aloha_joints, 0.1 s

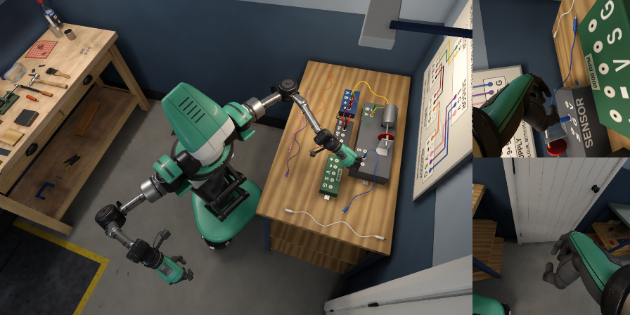R joints 118 103 -74 115 105 -80 28, 415 -394 231, 0 35 -94, 100 -8 -3, 10, tips 18 29 107, 17 65 108, 6 44 74, -10 40 66, -22 39 59. L joints 109 86 -96 111 41 -52 -2, 587 471 124, 36 69 -63, -89 46 -1, 9, tips 18 -30 106, 18 -64 108, 6 -43 75, -10 -40 66, -22 -39 59. Torso joints 183. Base. Camera 756 -287 1347, -43 27 -86, 69 72 -11
[1.902, 1.493, -1.668, 1.946, 0.722, -0.916, -0.036, 0.09, 0.018, -0.030, 0.106, 0.018, -0.064, 0.108, 0.006, -0.043, 0.075, -0.010, -0.040, 0.066, -0.022, -0.039, 0.059, 2.051, 1.793, -1.287, 2.011, 1.834, -1.403, 0.486, 0.10, 0.018, 0.029, 0.107, 0.017, 0.065, 0.108, 0.006, 0.044, 0.074, -0.010, 0.040, 0.066, -0.022, 0.039, 0.059, 0.183, 0.000, 0.000, 0.000]

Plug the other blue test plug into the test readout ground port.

[1.908, 1.413, -1.645, 1.850, 0.899, -0.966, -0.038, 0.09, 0.018, -0.030, 0.106, 0.018, -0.064, 0.108, 0.006, -0.043, 0.075, -0.010, -0.040, 0.066, -0.021, -0.040, 0.059, 2.051, 1.792, -1.287, 2.011, 1.834, -1.402, 0.486, 0.10, 0.018, 0.029, 0.107, 0.017, 0.064, 0.108, 0.006, 0.044, 0.074, -0.010, 0.040, 0.066, -0.021, 0.039, 0.059, 0.183, 0.000, 0.000, 0.000]
